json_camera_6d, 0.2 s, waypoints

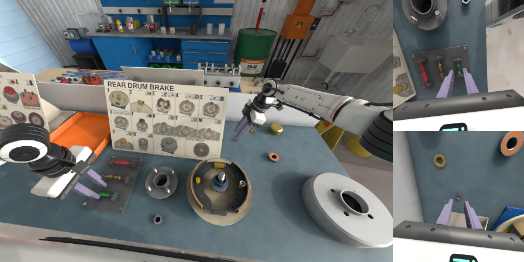R 205 13 654, -27 64 72, -10 72 -68, 34. L -335 200 446, 0 68 73, -10 73 -68, 28. Base. Head 6 47. Camera 537, 0 -68 -73
{"right": {"position": [0.205, 0.013, 0.654], "rotation": [0.957, 0.259, 0.132, -0.102, 0.725, -0.681], "gripper": 0.034}, "left": {"position": [-0.335, 0.200, 0.446], "rotation": [0.995, 0.076, -0.070, -0.104, 0.726, -0.680], "gripper": 0.028}, "base": [0.000, 0.000, 0.000], "head": [0.109, 0.820]}

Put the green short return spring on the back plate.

{"right": {"position": [0.206, 0.019, 0.661], "rotation": [0.955, 0.263, 0.134, -0.104, 0.726, -0.680], "gripper": 0.034}, "left": {"position": [-0.335, 0.200, 0.445], "rotation": [0.996, 0.068, -0.062, -0.092, 0.727, -0.680], "gripper": 0.028}, "base": [-0.001, 0.000, 0.000], "head": [0.119, 0.811]}
